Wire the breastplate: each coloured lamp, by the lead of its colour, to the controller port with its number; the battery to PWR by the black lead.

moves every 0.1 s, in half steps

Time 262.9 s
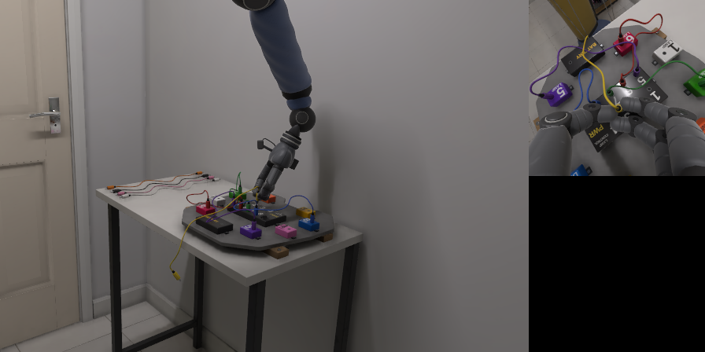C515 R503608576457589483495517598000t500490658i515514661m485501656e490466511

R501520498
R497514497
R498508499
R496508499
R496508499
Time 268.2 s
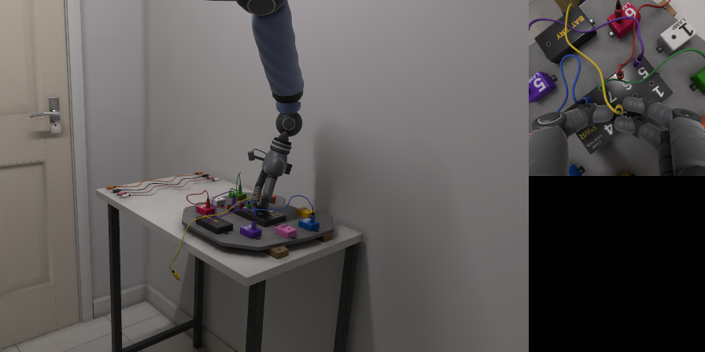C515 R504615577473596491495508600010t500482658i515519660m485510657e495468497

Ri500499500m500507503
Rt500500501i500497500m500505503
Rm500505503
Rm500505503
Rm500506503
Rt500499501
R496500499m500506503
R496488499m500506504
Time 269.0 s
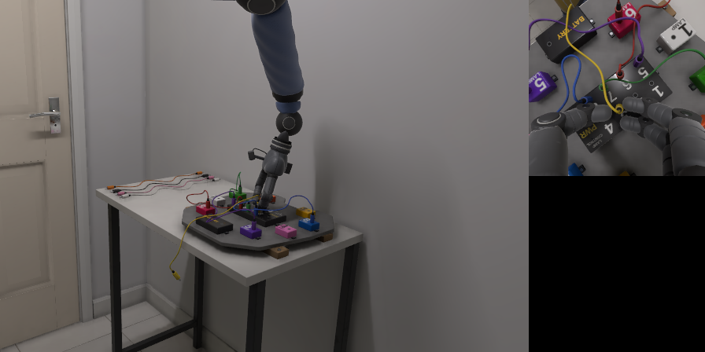C515 R504614577473596491495507600013t500481659i515517660m485516659e495468497

R496468499
R500436500m500502501e503466495
R505400503m500498499
R493388496506486500500t500501499m500497498
R467402478514462498500m500497498
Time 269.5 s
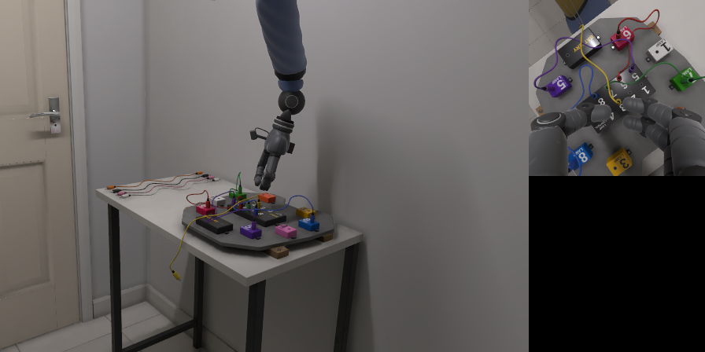C515 R504597577474596492492505599015t500481659i515517660m485519661e497458491

R442430461520442497500
R428458455523430494500e512468427
R426482453525424493500e509476431
R426494453525422491500
R428500455522420490500
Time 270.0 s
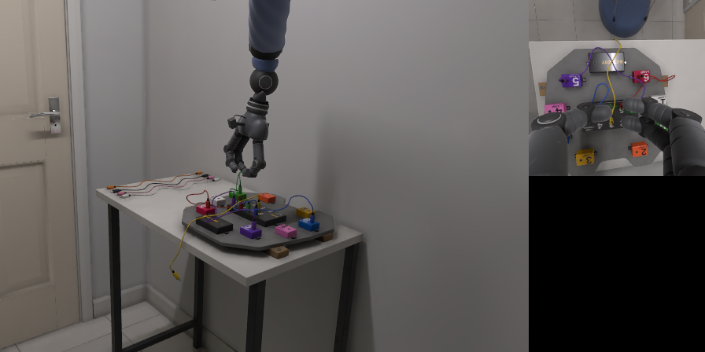C515 R488587567483599500435489575013t500481658i515517660m485518660e501449470

R428506455520420489500e506524434
R433508458519420487500e505524439
R434510455519418485500e502516444
R435508457519418485500e500502452
R433512456516418483500
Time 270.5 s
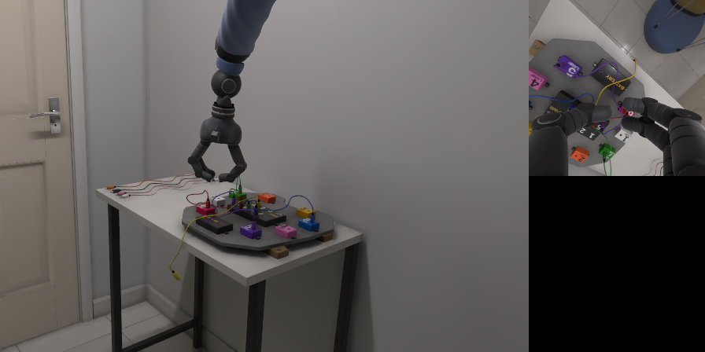C515 R471590556493599508401492510013t500481658i515517660m485518660e501452456

R434510455513418480500
R434512453511418479500
R436514455510418477500e500508469
R438516454508418475500
R438522454506420474500
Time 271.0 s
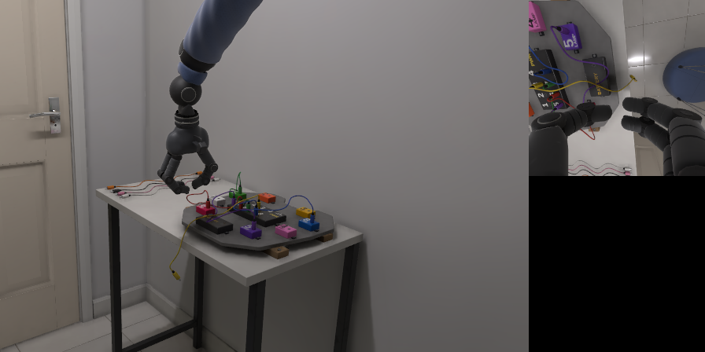C515 R456594544504598517421514440013t500481658i515517660m485518660e501454448

R440532454506420474500
R448544458503422472500
R455554462501424471500e501532502
R465562470501426471500e499528511
R475570477499430471500e497536513
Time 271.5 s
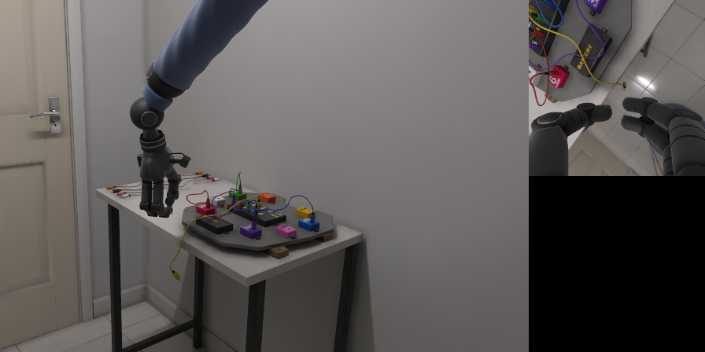C515 R443606535514596525483527405013t500481658i515517660m485518660e501461450

R485574483498434469500e498540517
R492582486496436470500
R497588490497440472500
R499604496497456480500
R499616498499474488500e489566559
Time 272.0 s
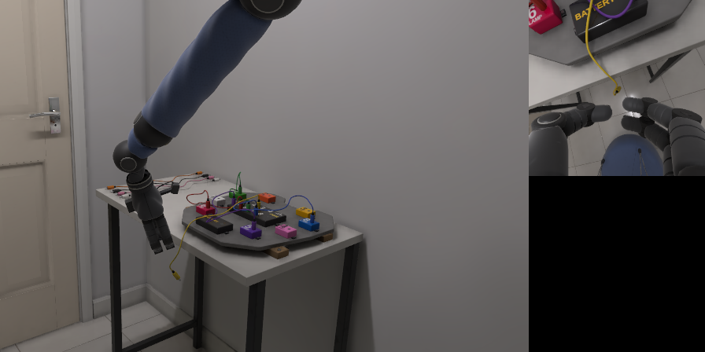C515 R442629532522593531539521410013t500481658i515517660m485518660e500474460

R500614500e485566562
R500600500
R499572498e488552516
R498546499e491542490
R499520498e495524483
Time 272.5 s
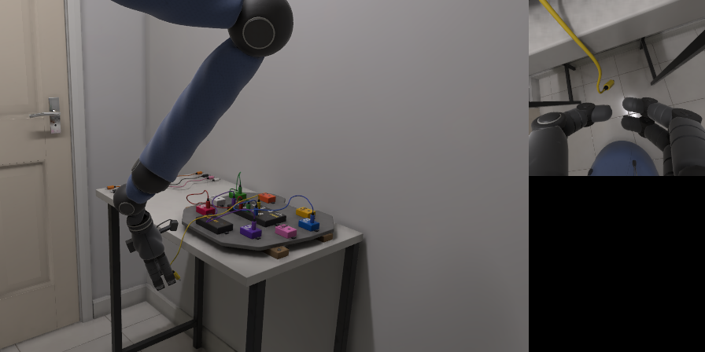C515 R442653532522592532544520412013t500481658i515517660m485518660e496489469

Re497508490
R498498501
hold
hold
hold
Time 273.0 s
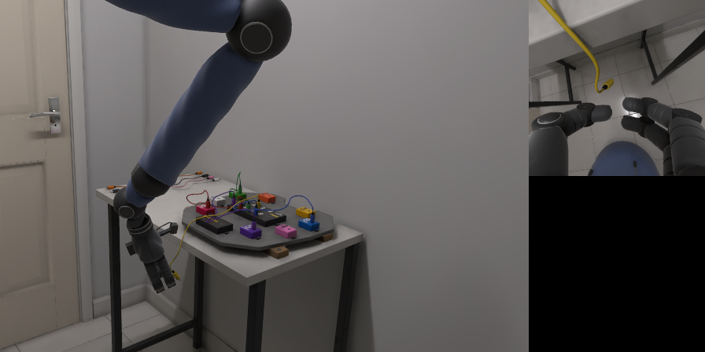C515 R442654532522592532544520412013t500481658i515517660m485518660e496490469

hold
hold
hold
R498508509504502499500e497518482
R498518517510504499500e492536469
R499526521517508502500e488546464
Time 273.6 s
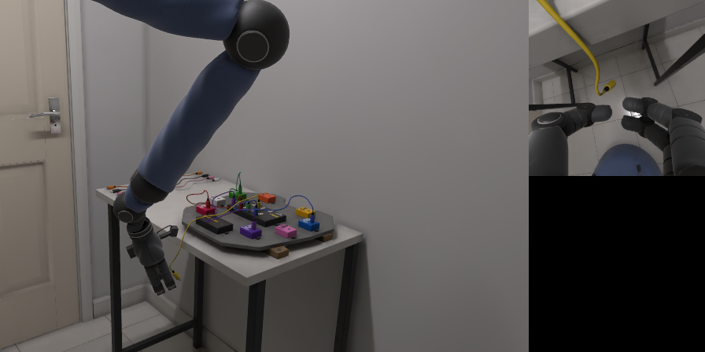C515 R442656534523591536542524412013t500481658i515517660m485518660e495494466

R500524523521510503500e486546464
R500526523521510503500e485550465
R498524523519508503500e483548467
R500522525513504503500e486540469
R505516526509502502500e488530478
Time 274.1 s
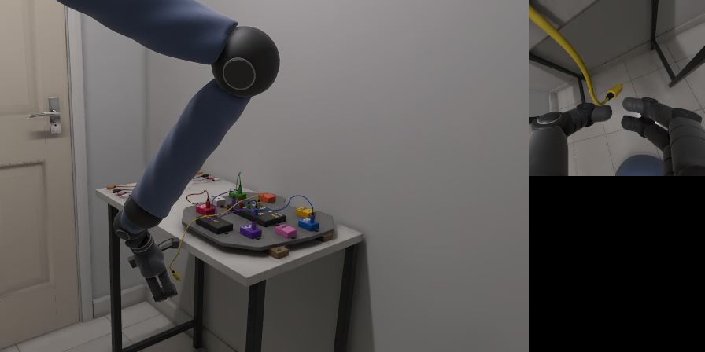C515 R443663541523586546535537414013t500481658i515517660m485518660e491506458

R510510524e494518491
R512506522e497508503
R508504516
R505500511
hold
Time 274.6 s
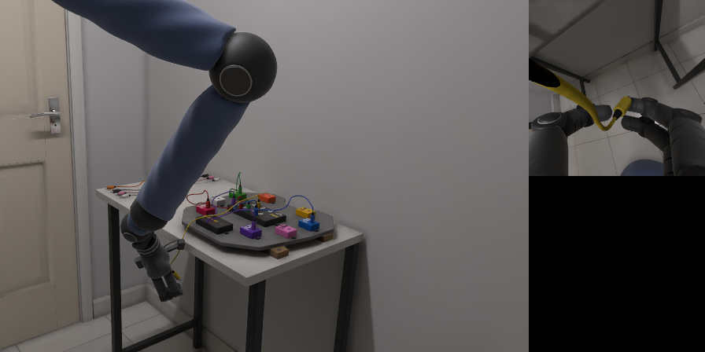C515 R445665546523585547535538414013t500481658i515517660m485518660e490508458

hold
Rt500503500i500496500m500496500
Rt500504500i500495500m500495500
Rt500504500i500495500
Rt500504500i500495500m500495500
Rt500503500i500495500m500495500
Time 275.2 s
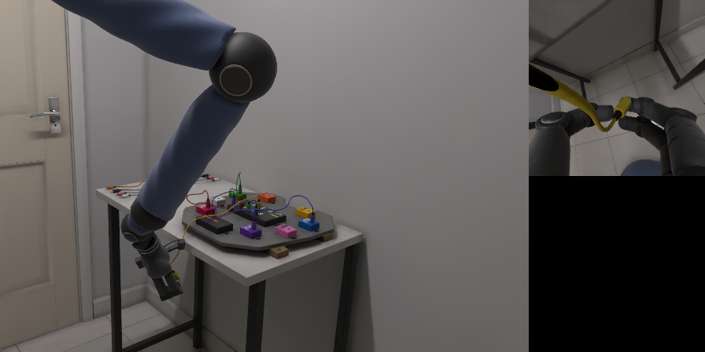C515 R445665545523585547535538414004t500486658i515512660m485513660e490508458

Rt500503500i500495500m500495500
Rt500504500i500496500m500496500
Rt500504500m500497500
Rt500501499i500499499m500499499
Rt500505496i500495497m500495497
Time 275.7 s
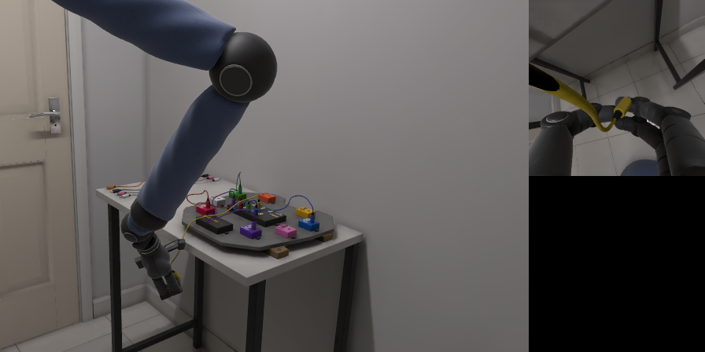C515 R445665545523585547535538414000t500491658i515507660m485507660e490508458

Rt500510494i500491495m500491495
Rt500512492i500490494m500490494
Rt500505496i500496497m500496497
Rt500495500i500506500m500506500
Rt500487503i500513502m500513502
Ri500513502m500513502
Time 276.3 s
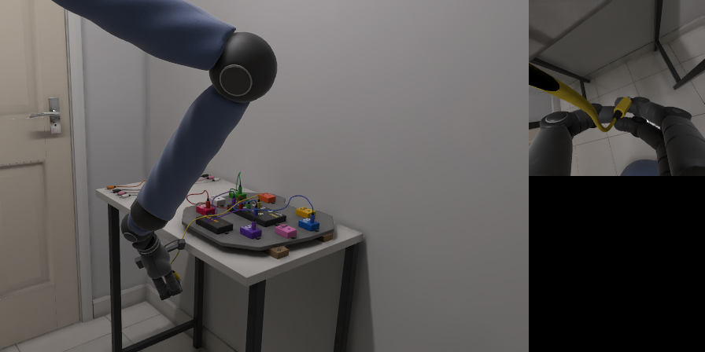C515 R445665545523585547535538414000t500489656i515508658m485509658e490508458

Ri500509502m500509502
hold
hold
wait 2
R492496492
R485494481
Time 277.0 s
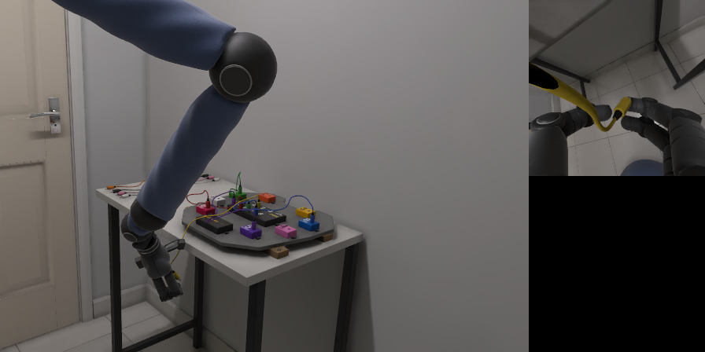C515 R445665545523585547535538414013t500481659i515517660m485517660e490508458

R476492473
R474490472
R476492473
R479494476
R486496485
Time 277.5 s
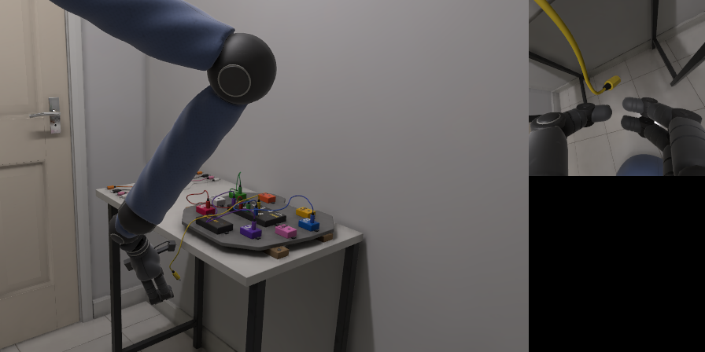C515 R440663538523585547535538414013t500481659i515517660m485517660e490509455

hold
hold
hold
hold
R496494499498508494500
R494492502496518486500
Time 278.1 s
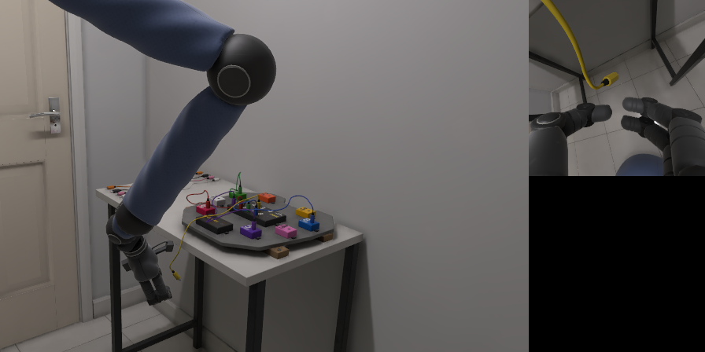C515 R439663538525585547533538414013t500481659i515517660m485517660e490509455

R491492504496528478500
R491490504497534472500
R490490503498538468500
R493490504499540465500
R493492504499538465500
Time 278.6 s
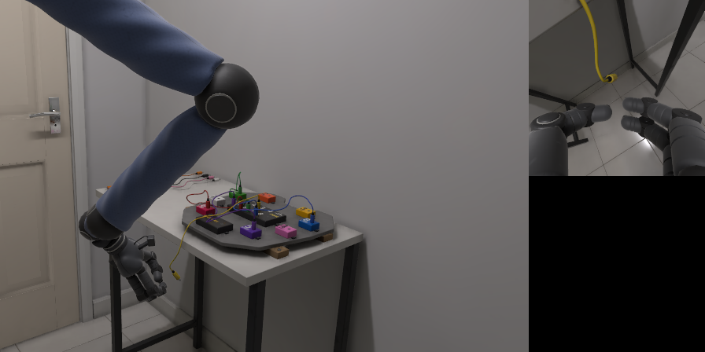C515 R438661538551578535517530406013t500481659i515517660m485517660e482523470

R495490505500536467500
R499490504501528473500
R501492502501520479500
R500494500501512487500
hold
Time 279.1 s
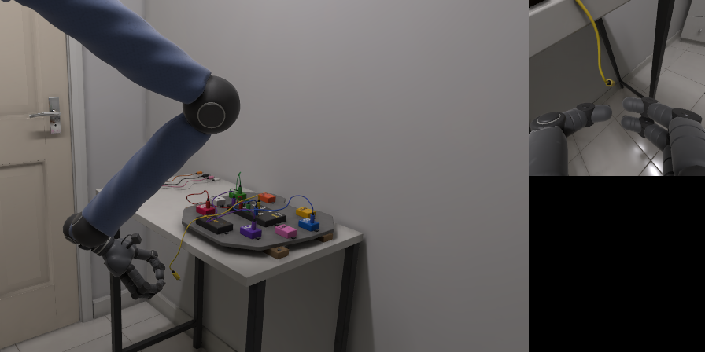C515 R439660539574565520501529404013t500481659i515517660m485517660e474530494

hold
hold
hold
R509494504499500498500
R520490507
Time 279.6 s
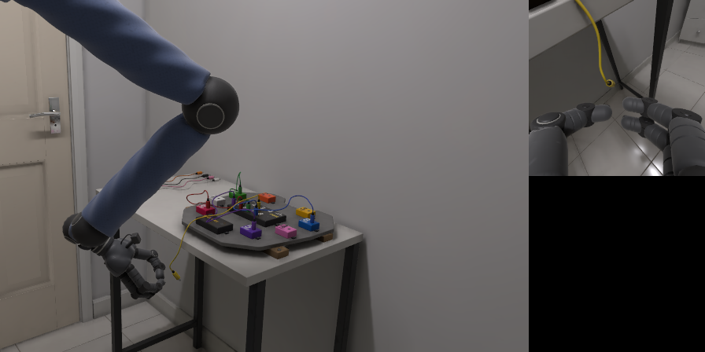C515 R440660539575563519500529404013t500481659i515517660m485517660e474530494

R527486509498500499500
R527486507498500499500
R525486508
R521488509
R516490506
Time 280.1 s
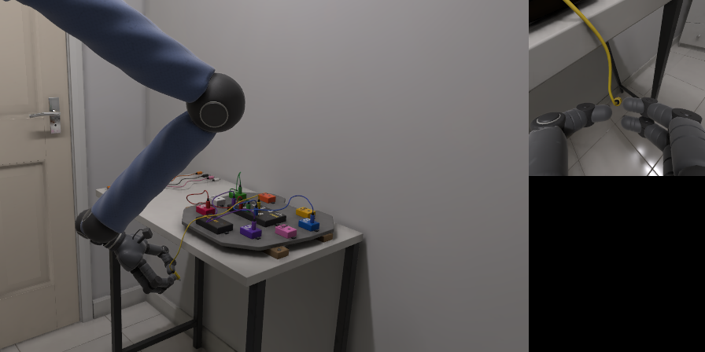C515 R447657542575563518500527404013t500481659i515517660m485517660e477528487

R509492502
R502494501
hold
Rt500506500i500496500m500496500
Ri500495500
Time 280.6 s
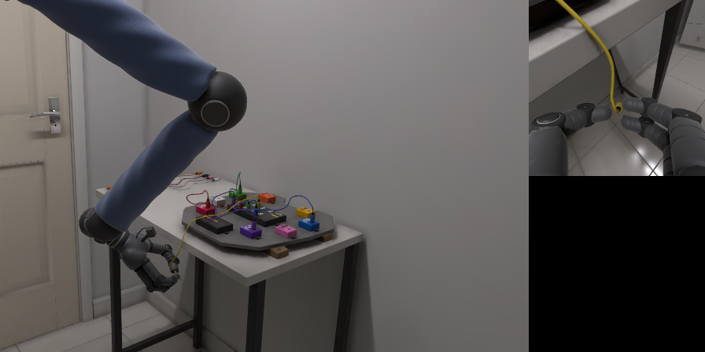C515 R448656542575563518500527404012t500482659i515517660m485517660e478527486

Rt500506500i500495500m500495500
Rt500499500i500499500m500495500
hold
Ri500500499m500495500
Rt500500499i500499499m500501500
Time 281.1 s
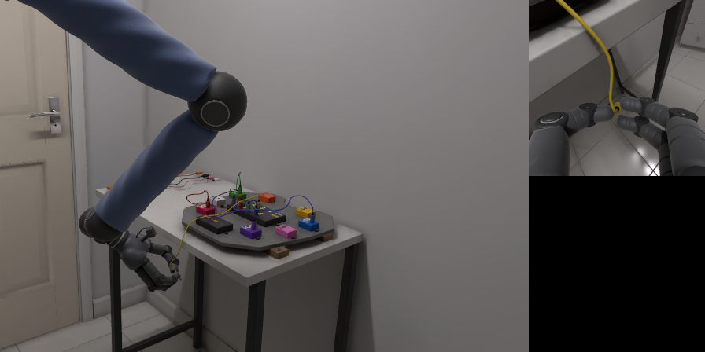C515 R448656542575563518500528404005t500484659i515514660m485510660e478527486

Rt500506497i500495498m500497498
Rt500512493i500490495m500493495
Rt500515491i500487493m500489493
Rt500512493m500492496
Rt500509496i500487494m500496499
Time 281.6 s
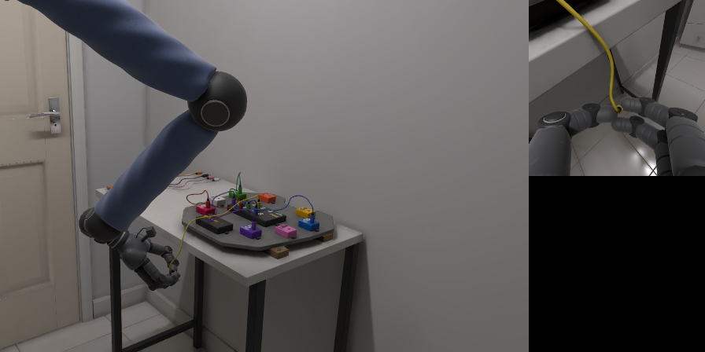C515 R448656542575563518500528404000t500489656i515514660m485503655e478527486

Rt500506497i500489495m500500501
Rt500503499i500491496m500503502
hold
R495496497
R484486488
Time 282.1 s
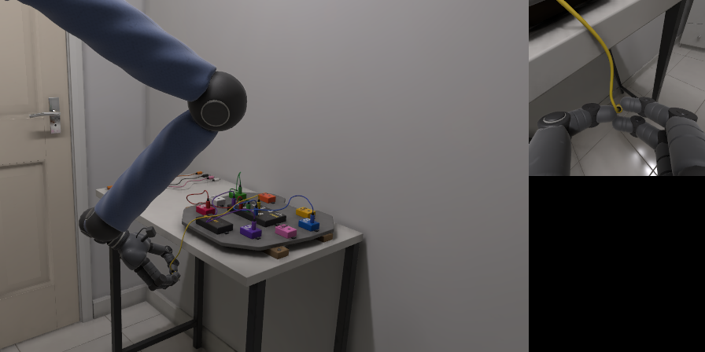C515 R448656542575563518500528404000t500489657i515514660m485504657e478527487

R474468478
R471430475t500505498i500490495m500498500e526452512
R476396479501500502500t500507497i500488494m500497499e541434477
R486372487507498511500t500508496i500487494m500496499e559408443
R495366495513496519500t500510495i500486493m500496498
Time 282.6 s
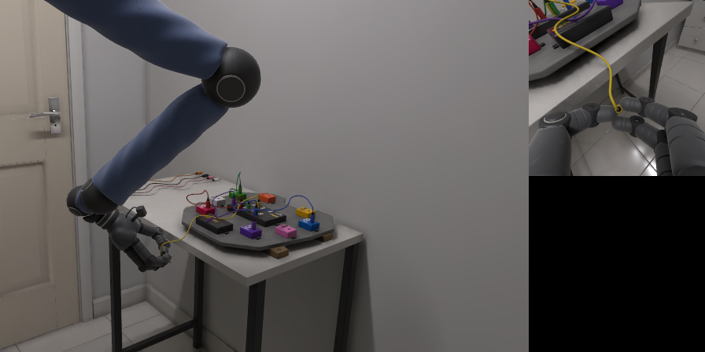C515 R443637538573565521501530404000t500489658i515514661m485503657e485512487

R502378501517494525500t500511493i500485491m500496497
R507396504517492525500t500512493i500484491m500495497
R510412506514492523500
R508436506510492516500t500512493i500482490m500495497
R507458502507494511500
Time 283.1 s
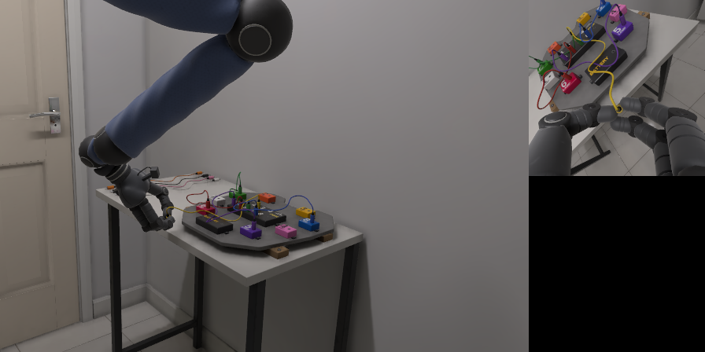C515 R445614539558574533499541409000t500489657i515514661m485501656e496489463

R503472505506496507500t500511494i500483491m500496498
R506474500503496505500e495506402
R506472507505494505500e491500401
R507472502505496505500t500512493i500482490m500495497e488502398
R507472502506496507500e493488417
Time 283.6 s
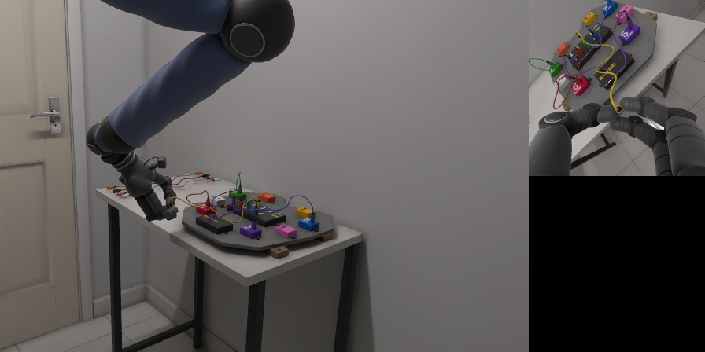C515 R446606541552576538500545411000t500489658i515513661m485501656e495490442

R507472502506494507500e495480435
R507472504503494505500e499472451
R505474503503496505500e500474459
R518454512507492511500
R537426521511484518500
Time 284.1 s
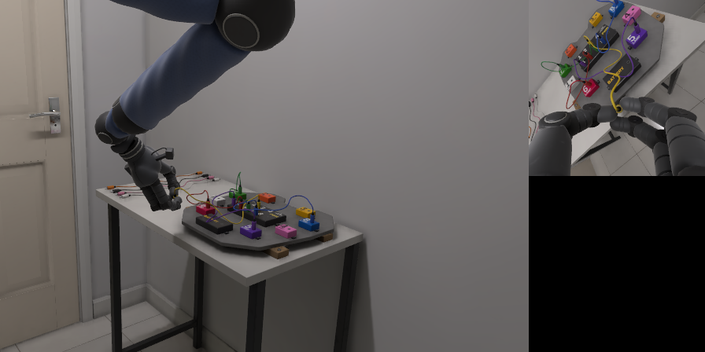C515 R449599542545578544502549413000t500489658i515513661m485501656e495484429

R561410534511478520500
R581422547507474517500
R599444561503472512500
R609466571497470505500
R612482574491470498500
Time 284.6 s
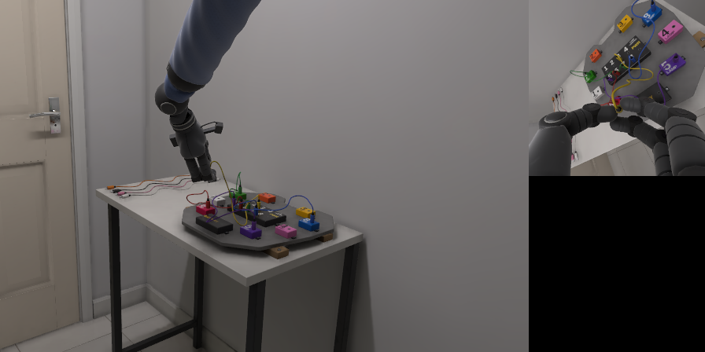C515 R470583555525580555515553417000t500489658i515513661m485501656e494466416

R612490574485472491500
R612492572480474487500t500512494i500481489
R607490569477474481500e516518578
R607490569472474480500e519518594
R608490571470476479500t500514491i500484492e517520611
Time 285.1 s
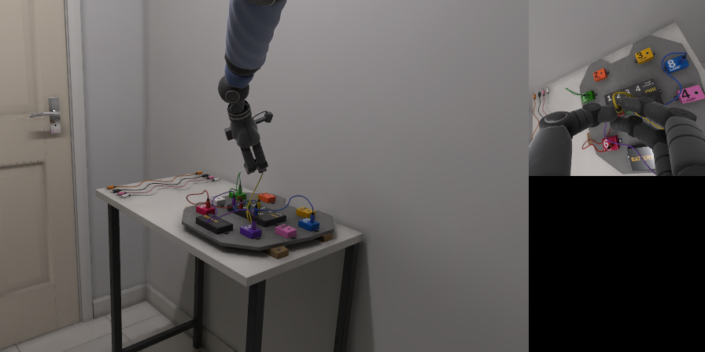C515 R500582573521587546541535416000t500490658i515513661m485501656e497469432

R610496566470480479500
R614500557470480481500
R612516533476482486500
R602542494486484493500
R582566466494488500500
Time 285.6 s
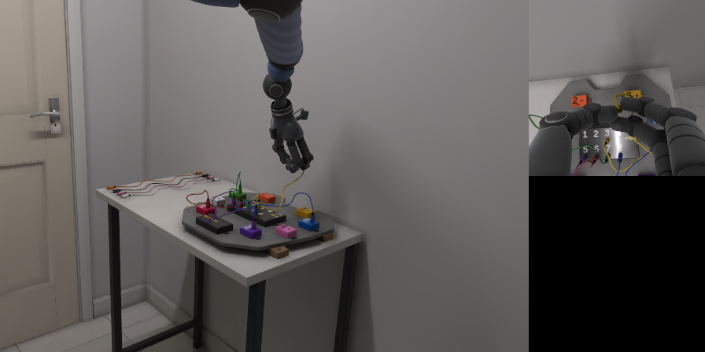C515 R529586584524592530559511420000t500490658i515514661m485501656e500473453

R556580462
R529576476
R513558486501500498500
R504532493
R499512496
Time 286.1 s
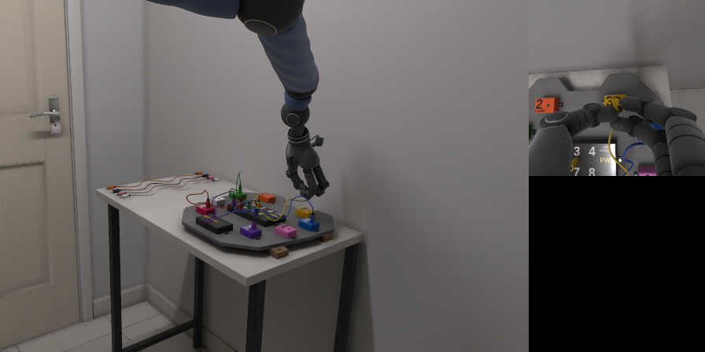C515 R538602579522593530561511422000t500490658i515514661m485501657e499479453

hold
hold
hold
hold
R496496501499512502500
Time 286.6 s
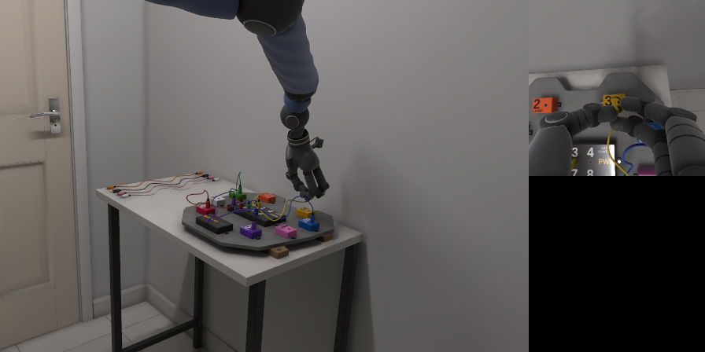C515 R538603578523593530561511421000t500490658i515514661m485501657e499479453

R495496503497528505500
R494496508496546507500e499510550
R496496507494558508500
R496494509495566505500
R494496508495568503500
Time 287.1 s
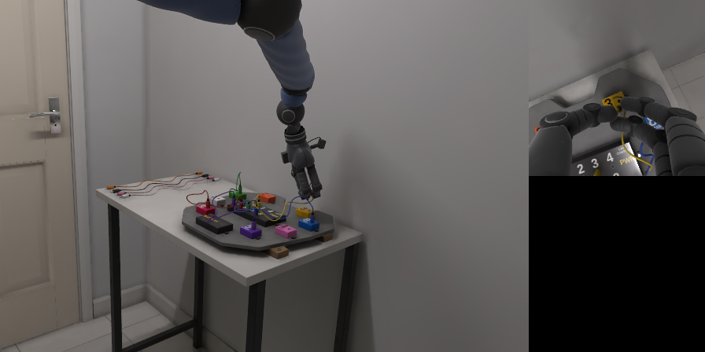C515 R538603579527595517524511403000t500490658i515514661m485501656e498481463

R495494505494568502500
R495496505496566499500
R494494508497566495500
R493496506496568493500
R494494508497566490500
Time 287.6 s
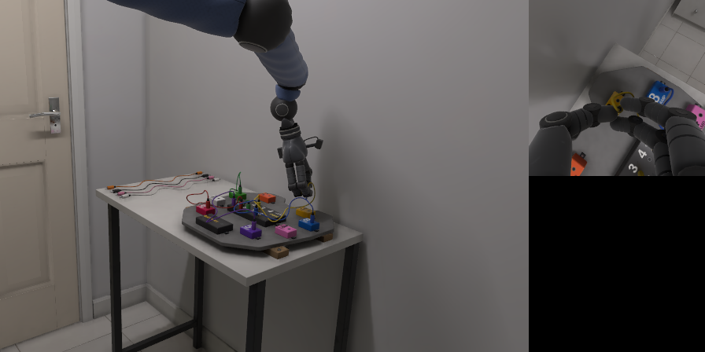C515 R537603580532595497465508407000t500490658i515514661m485501656e496486481

R493496506497560490500e481508584
R495496503497546490500e485490576
R497494503498532492500e489484561
R496494501498518494500
hold
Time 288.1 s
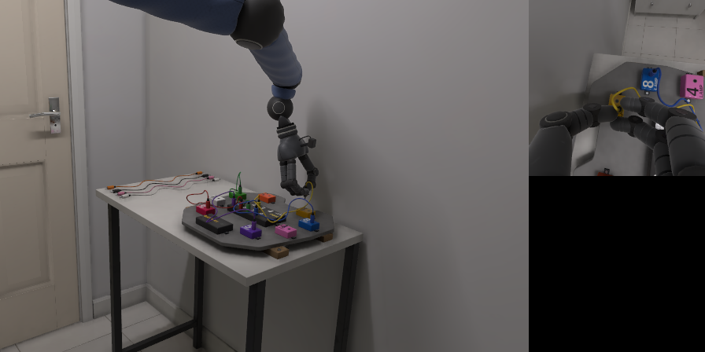C515 R537603581534592483434511425000t500490658i515514661m485501656e493485494

hold
hold
hold
R504506499500502500500
R512514499502504499500
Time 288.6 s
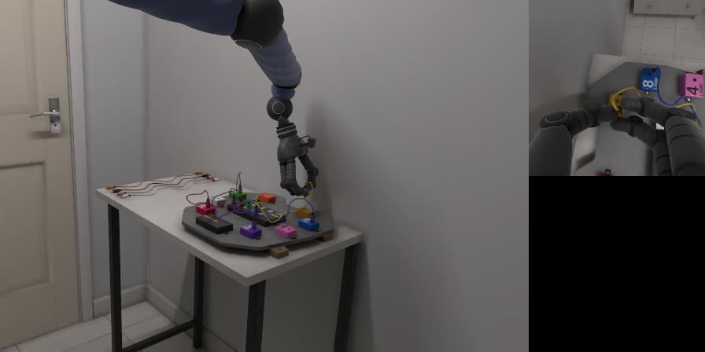C515 R537604582534592483434511426000t500490658i515514661m485501656e493485496

R516524498502504499500
R514528498502504499500
R506526498
R500518500
R498512499
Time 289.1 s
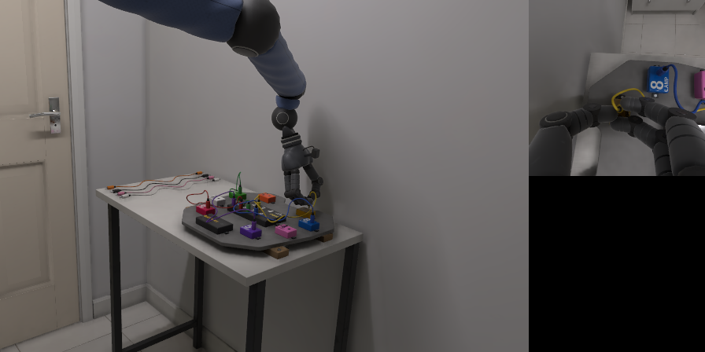C515 R541611582534592483432511428000t500490658i515514661m485501656e491489497

R495510497
R496508499
R496506499
R498508499
R498510499
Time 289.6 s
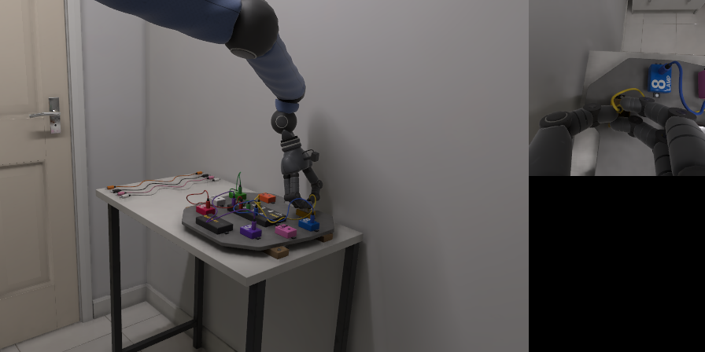C515 R540613581534592483432512428000t500490657i515514661m485501656e491490498

hold
hold
hold
R496508499t500520486i500478488m500490493
R496510499t500522484i500475486m500488492
R496512499
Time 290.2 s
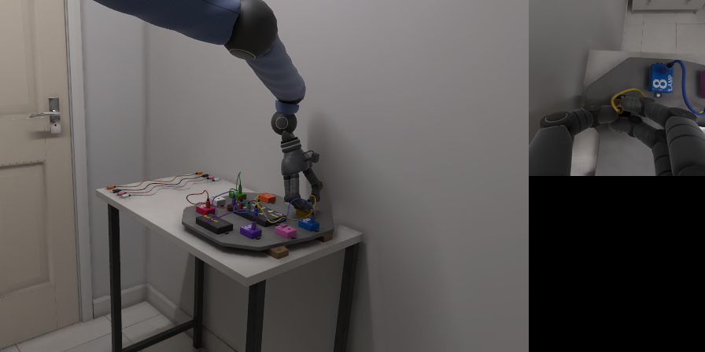C515 R541614582534592483432512428000t500490657i515514661m485500656e490490499

R495514497t500522484m500488492
R495516497
R493516498
R493512498
hold
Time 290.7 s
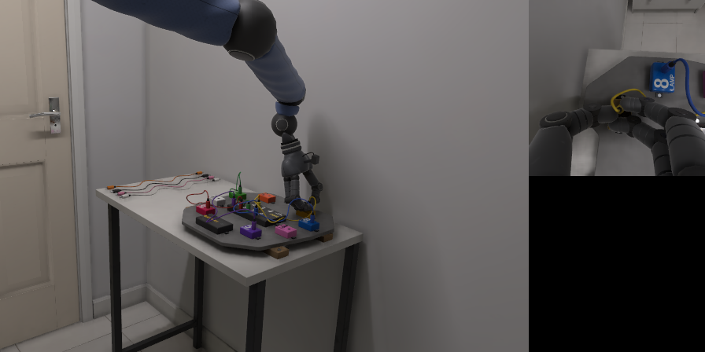C515 R541615582534593483432512428000t500490657i515514660m485499656e490491499

hold
R493512498503500503500
R493514498504500509500
R493516498505500511500
R491518498504500509500
